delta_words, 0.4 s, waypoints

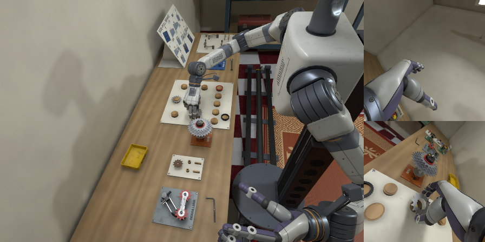R -6 841 822, -1 100 -2, -32 -2 -95, 63, tips 15 7 125, 24 86 126, 6 85 126, -10 41 61, -22 40 55. L 66 442 167, -86 -14 49, 42 35 84, 96, tips 15 12 123, 21 -106 124, 4 -106 125, -13 -107 122, -28 -104 102. Base. Camera 890, -7 74 67, 100 9 0

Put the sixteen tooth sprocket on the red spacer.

R right 5 up 67 near 34 cw 27 tipleft 1 close 14t500504500i500498500m500499500r500500500l500500500 L right 0 B500500500
